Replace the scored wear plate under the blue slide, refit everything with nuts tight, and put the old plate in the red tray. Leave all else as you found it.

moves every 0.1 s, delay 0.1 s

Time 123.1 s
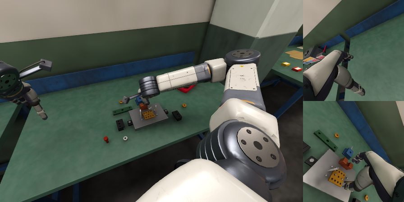C544 R495619372518598510461498592073t515505625i523590625m506594625r490540566l479539560e578554347 L399585329500600500572500430096t515512623i521394624m504394625r487393622l472396602e388565238 E454543

R486496538499500506500t500504500i500496500m500495500
R485504539499500507500t500502500i501500500m499500500
R486509538500500508500t500509500i500497500m500499500r500500499l500500499
R487515537500500507500t500499500i500499500m500499500r500501500e487500506
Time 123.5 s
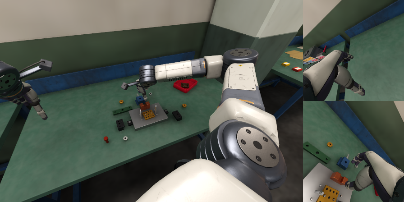C544 R490618386511599509461496592063t515509625i524586625m506587625r490540566l479539560e576553348 L399585329500600500572500430096t515512623i521394624m504394625r487393622l472396602e388565238 E454543

R488520534500500507500t501509500i499494500m500494500r500501499e484501507
R490526528500500507500t500497500i500501500m500498500r500500501e486502506
R493529520500500507500i500501500l500500501e489507505
R496525510t500495500
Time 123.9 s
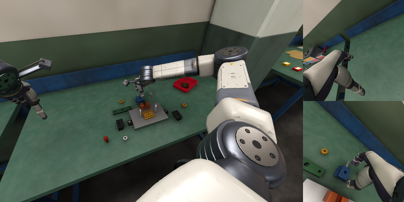C544 R484627401500600508462493592055t515514625i523583625m506583625r490540566l479539559e570553350 L399585329500600500572500430096t515512623i521394624m504394625r487393622l472396602e388565238 E454543

R499518503500500502500
R500509500
hold
R500501500
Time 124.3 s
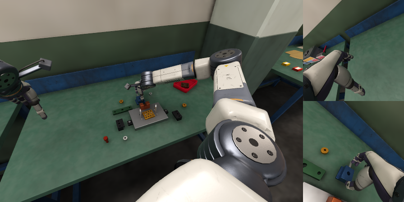C544 R483633403497600508462492592059t515510625i524584625m506584625r490540566l478539560e568556351 L399585329500600500572500430096t515512623i521394624m504394625r487393622l472396602e388565238 E454543

hold
hold
R500509500
R500517499500499501500t500503500i500496500m500496500
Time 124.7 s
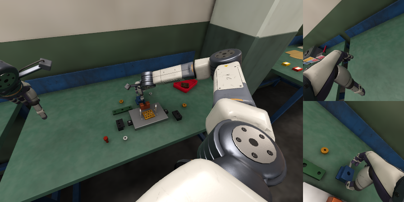C544 R483633403497600508462492592059t515510625i524584625m506584625r490540566l478539560e568556351 L399585329500600500572500430096t515512623i521394624m504394625r487393622l472396602e388565238 E454543

R501517499t500509499m500496499r500500499l501500499
R501510500t500503500m500497500r499500500l501500500
R500504500t500512499i500494500m500494499r500500499l500500499
Rt500498500i500499500m500500501r500500501
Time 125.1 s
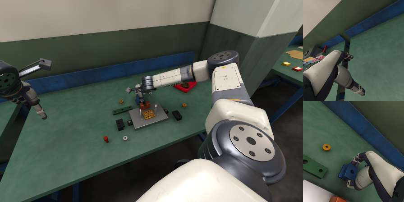C544 R483639403496600508461491592051t515515624i524581625m506580625r490540566l479539560e567558352 L399585329500600500572500430096t515512623i521394624m504394625r487393622l472396602e388565238 E454543

R500502500500500499500
Rt500498500i499495500
Rl501500501
hold
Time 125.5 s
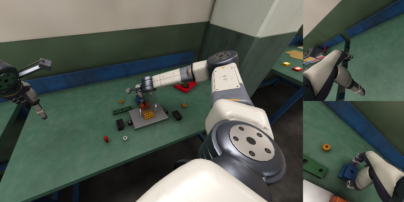C544 R483639403496600509461491592050t515514624i524578626m505579625r490540567l479539559e567558352 L399585329500600500572500430096t515512623i521394624m504394625r487393622l472396602e388565238 E454543

Rt500501500i500499500m501500500r500500499
Rt501514498i499493499m501494499r500500498l500500499
Rt502527494i498486497m500487497r500500497l500500497
Rt503536490i498481496m500483495r500500497
Rr500500497l501500497
Rt503535490i498480496m500482495r500500497l501501497
Rr500500497
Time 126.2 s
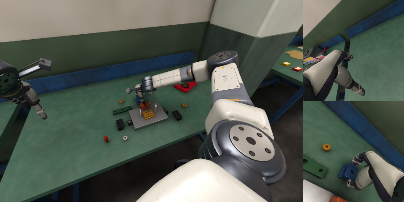C544 R483639403496600509461491592044t515518624i524577625m506577625r490540563l479539557e566558352 L399585329500600500572500430096t515512623i521394624m504394625r487393622l472396602e388565238 E454543

Rr500500497l500500498
Rm500483495r500500497l500500498
R500498500
R500491500
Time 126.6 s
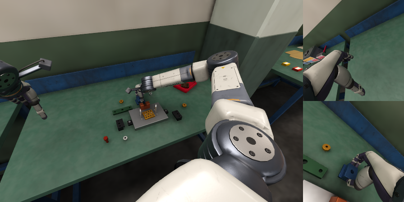C544 R483639403496600508461491592044t515517624i525576625m506576625r490540560l479539554e566558352 L399585329500600500572500430096t515512623i521394624m504394625r487393622l472396602e388565238 E454543

R502479496t503536489r500501498l500501498
R504464489
R508455478
R512456469r499501499l500501499
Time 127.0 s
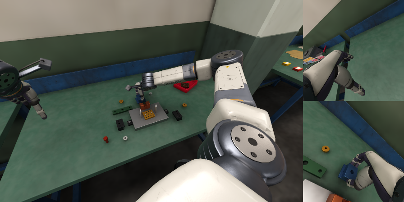C544 R484632400497600508461492592044t515517624i525576625m506576625r490540557l479540552e570556350 L399585329500600500572500430096t515512623i521394624m504394625r487393622l472396602e388565237 E454543

R516463462500501500500
R517470458
R518478456r500502499
R519485454
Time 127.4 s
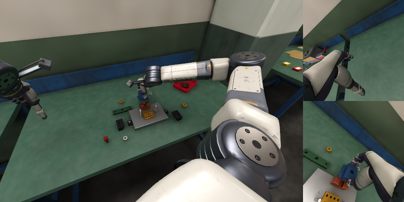C544 R490617386497600508462491592044t515517624i525576625m506576625r490541557l478541551e582555344 L399585329500600500572500430096t515512623i521394624m504394625r487393622l472396602e388565238 E454543

R517496459
R512510469
R507521481
R503527492
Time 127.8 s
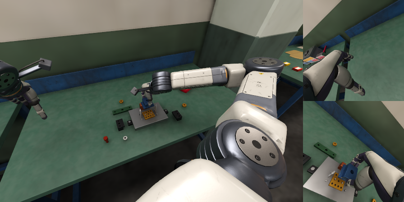C544 R497616370496600509462491592044t515517624i525576625m506576625r490543556l478541551e591557338 L399585329500600500572500430096t515512623i521394624m504394625r487393622l472396602e388565238 E454543

R501525498
R500519499
R500510499
R500503499
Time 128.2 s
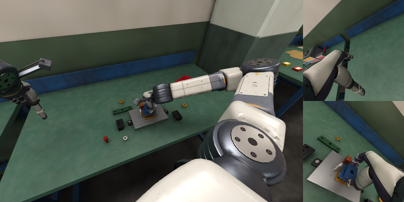C544 R498626368497600508462491592044t515517624i525576625m506576625r490543556l478541551e590558339 L399585329500600500572500430096t515512623i521394624m504394625r487393622l472396602e388565238 E454543

hold
hold
Rt505537489
hold
hold
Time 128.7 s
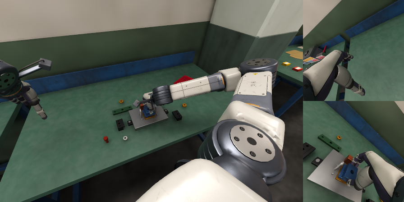C544 R498628368497600508462491592044t515517624i525576625m506576625r490543556l478541551e589558339 L399585329500600500572500430096t515512623i521394624m504394625r487393622l472396602e388565238 E454543

R500497499
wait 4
R500498500
R500500500
R500501500
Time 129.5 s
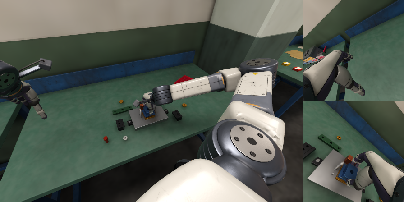C544 R498628368497600508462491592044t516517625i525576626m506576625r490543556l478541551e589558339 L399585329500600500572500430096t515512623i521394624m504394625r487393622l472396602e388565238 E454543

R500502499
R500502499
R500503499
R500503499
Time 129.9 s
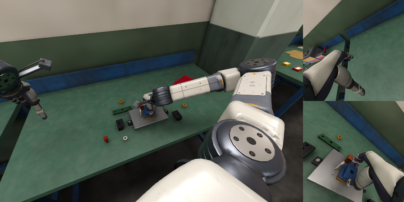C544 R498629368497600508462491592044t516517625i525576626m506576625r490543556l478541551e589558339 L399585329500600500572500430096t515512623i521394624m504394625r487393622l472396602e388565238 E454543

Rt502537488
hold
R500500500
hold
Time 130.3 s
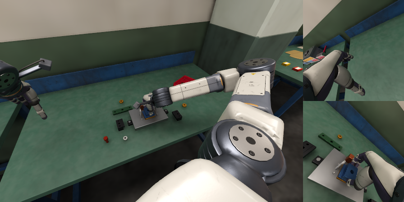C544 R498630368497600508462491592044t515517624i525576626m506576625r490543556l478541551e589558340 L399585329500600500572500430096t515512623i521394624m504394625r487393622l472396602e388565238 E454543

hold
R500498500
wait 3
R500500500t503531491i498484496m500486496
Rt501513498i499493499m500494499
Rt500499500i500501500m500501500
R500500499t500497500i500503500m500503500
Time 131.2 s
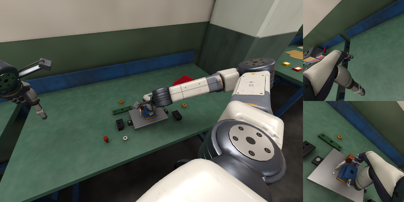C544 R498630368497600508462491592045t515516624i525576626m506577625r490543556l478541551e588558340 L399585329500600500572500430096t515512623i521394624m504394625r487393622l472396602e388565238 E454543

Rt500496500i500505500m500505500
Rt500492500i500508500m500508500r500499504l500500502
Rt500495500i499505500m500508500l500499503
Rt500498500i499502500m500506500r500498507l501498506
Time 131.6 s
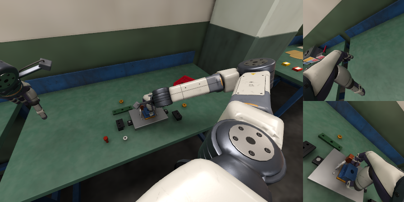C544 R498630368497600508462491592058t515510624i525583626m506583625r490542558l478541552e588558340 L399585329500600500572500430096t515512623i521394624m504394625r487393622l472396602e388565238 E454543

Rt500498500i499502500m500505500l500499503
R500493500m500503500r500500504
R501485500r500500502l500500502
R504475500m500498500r500500502
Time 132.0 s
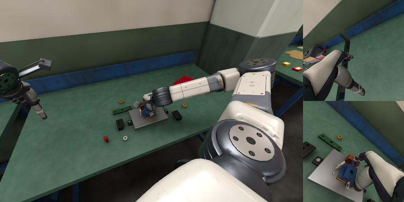C544 R498628368497600508462491592065t515508624i524586626m506589625r490541564l478540556e589558340 L399585329500600500572500430096t515512623i521394624m504394625r487393622l472396602e388565238 E454543

R510468500
R525470501499499500500r500500502l500500502
R541479502
R552490502499500500500
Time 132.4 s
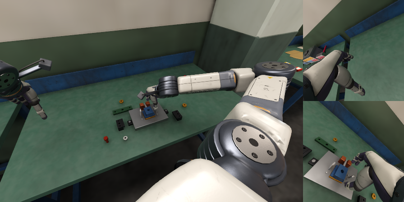C544 R505617368497600508462492592064t515507624i524586626m506587625r490541566l478540558e596558333 L399585329500600500572500430096t515512623i521394624m504394625r487393622l472396602e388565238 E454543

R555500502l501499501e538509446
R555510502499500499500e533507446
R553518502499500499500r500499500e527502449
R545525502e518500460
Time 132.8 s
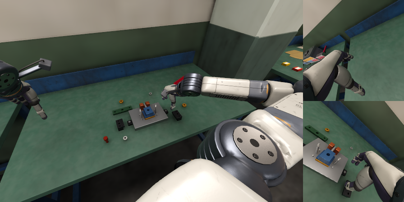C544 R527618369497600506462493592064t515507624i524586626m506587625r490541566l479539560e612561312 L399585329500600500572500430096t515512623i521394624m504394625r487393622l472396602e388565238 E454543

R536531502499501500500
R520528501499500500500
R509522500
R502512500
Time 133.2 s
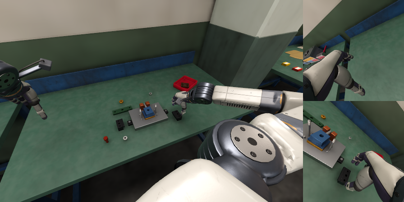C544 R540629369497600505462494592064t515507624i524586626m506587625r490540566l479539560e617561300 L399585329500600500572500430096t515512623i521394624m504394625r487393622l472396602e388565238 E454543

hold
hold
hold
hold
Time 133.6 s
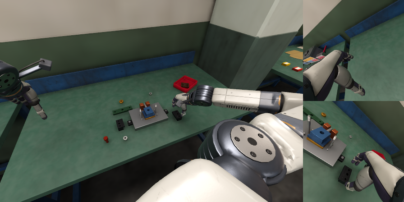C544 R540631369498600505462494592064t515507624i524586626m506587625r490540566l479539560e617561300 L399585329500600500572500430096t515512623i521394624m504394625r487393622l472396602e388565238 E454543

R499500501
hold
R500507500
R501516500
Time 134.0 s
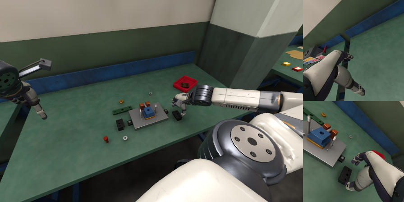C544 R540631370498600505462494592064t515507624i524586626m506587625r490540566l479539560e617561300 L399585329500600500572500430096t515512623i521394624m504394625r487393622l472396602e388565238 E454543

R501521500499500499500
R500522500t500503500i500497500m500496500e497507507
R500518500500501500500t500506500i500498500m500497500r500500499
R500511500t500502500
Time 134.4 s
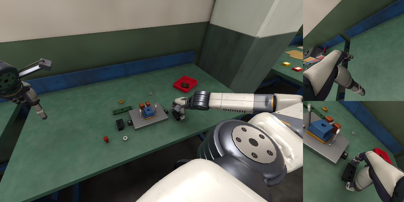C544 R540640369498600504462496592062t515508624i524585626m506585625r490540566l479539560e616562303 L399585329500600500572500430096t515512623i521394624m504394625r487393622l472396602e388565238 E454543

R500505500t500509500i500496500m500496500l500500499
Rt500499500i500499500m500499500l500501500
hold
Rt500498500i500496500m500496500r500500501
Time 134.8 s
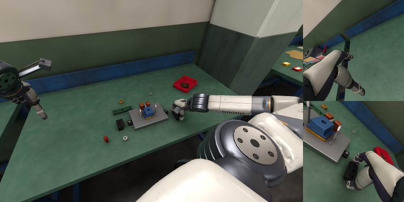C544 R540642370498600505463495593055t515512625i524582626m506582625r490540566l479539559e616564304 L399585329500600500572500430096t515512623i521394624m504394625r487393622l472396602e388565238 E454543

hold
Rm500495500
R500500499t500504500i500499500m500499500
Rt501517498i499494499m500494498r500501498l500500498
Rt502529495i499488498m500489497r500500497
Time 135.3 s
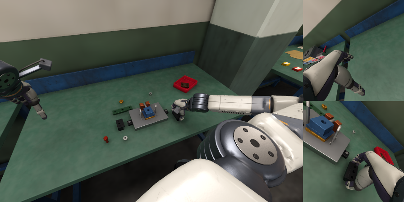C544 R540642370498600505463495593054t515510625i524579626m506579625r490540566l479540560e616564303 L399585329500600500572500430096t515512623i521394624m504394625r487393622l472396602e388565238 E454543

Rt502532493i499485497m500486496l501500497
Rt503533492i499483497m500483496r500500497
Rr500500497l501501498
Rr500500497l500500498
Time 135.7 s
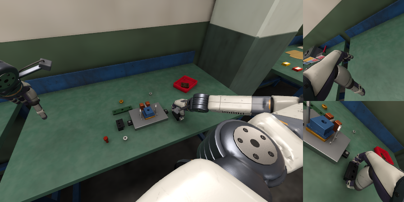C544 R540642369498600505463495593050t515514624i524579625m506579625r490540563l479540557e616564303 L399585329500600500572500430096t515512623i521394624m504394625r487393622l472396602e388565238 E454543

Ri498483497r500500497l500500498
hold
R500497500r500500497l500501498
R500491500
R498480500
